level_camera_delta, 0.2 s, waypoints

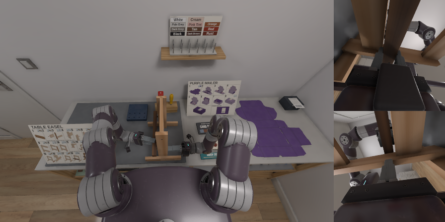R 17 761 284, -100 0 -3, 0 100 0, 0. L -84 760 327, 98 1 -21, 1 -100 0, 35. Base. Head -1 53. Camera 925, 0 80 60, 100 0 0

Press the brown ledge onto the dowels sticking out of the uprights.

R499500500500500500500 L505500501501500500466
